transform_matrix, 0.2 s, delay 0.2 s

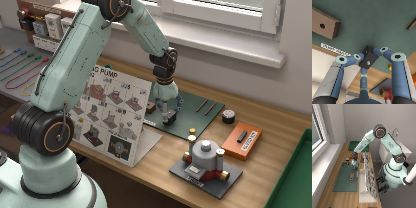R 475 -36 50, 0 0 -100, -3 -100 0, 35, tips 0 -8 145, 30 16 146, -30 16 146. Base. Camera -443 -704 936, 63 50 -59, 57 -82 -7
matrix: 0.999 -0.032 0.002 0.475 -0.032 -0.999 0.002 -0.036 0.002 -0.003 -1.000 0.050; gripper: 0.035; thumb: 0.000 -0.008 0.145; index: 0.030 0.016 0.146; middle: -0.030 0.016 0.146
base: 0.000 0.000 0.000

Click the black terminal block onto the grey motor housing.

matrix: 0.991 0.133 0.004 0.458 0.133 -0.991 0.003 -0.068 0.004 -0.002 -1.000 0.127; gripper: 0.020; thumb: 0.000 0.007 0.135; index: 0.003 0.002 0.134; middle: -0.002 0.002 0.134
